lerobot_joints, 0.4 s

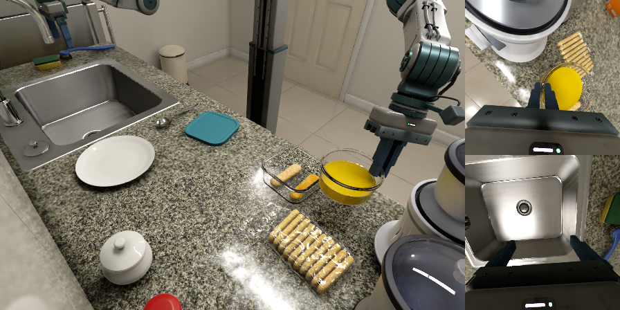R joints 48 0 68 0 -116 0, 725 -239 174, 0 0 -100, 0 -100 0, 110. L joints 5 68 66 72 -64 26, 509 794 125, 37 8 -92, 72 -66 23, 8. Torso joints 916. Camera 1007 868 526, -53 -52 -67, -71 71 1
{"right_j1.pos": 48.0, "right_j2.pos": 0.2, "right_j3.pos": 67.7, "right_j4.pos": 0.2, "right_j5.pos": -115.6, "right_j6.pos": 0.0, "right_grip.pos": 100, "left_j1.pos": 5.1, "left_j2.pos": 68.0, "left_j3.pos": 65.7, "left_j4.pos": 72.3, "left_j5.pos": -63.6, "left_j6.pos": 26.0, "left_grip.pos": 8, "t1.pos": 916.1}

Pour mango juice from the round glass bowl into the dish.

{"right_j1.pos": 48.0, "right_j2.pos": 0.2, "right_j3.pos": 67.8, "right_j4.pos": 0.3, "right_j5.pos": -115.6, "right_j6.pos": 0.0, "right_grip.pos": 100, "left_j1.pos": -7.9, "left_j2.pos": 74.7, "left_j3.pos": 80.1, "left_j4.pos": 79.2, "left_j5.pos": -56.7, "left_j6.pos": 32.4, "left_grip.pos": 0, "t1.pos": 916.2}
